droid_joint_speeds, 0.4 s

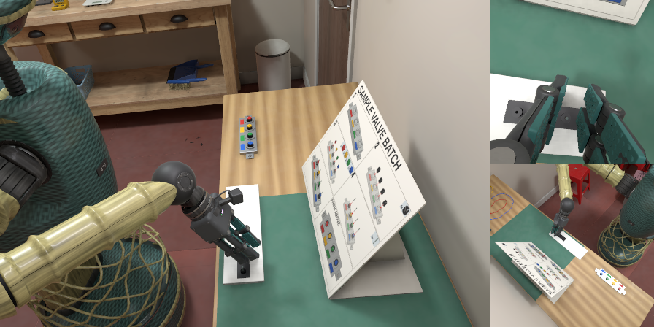R joints 132 64 54 128 77 66 64, 683 -286 53, 53 1 -85, 4 -100 1, 23. Torso joints 419. Base. Camera 839 -838 766, -18 75 -64, 98 15 -10

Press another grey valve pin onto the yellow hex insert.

[-0.01, 0.00, -0.01, 0.00, -0.01, -0.01, 0.01, 0.79, 0.000, 0.000, 0.000, 0.000]
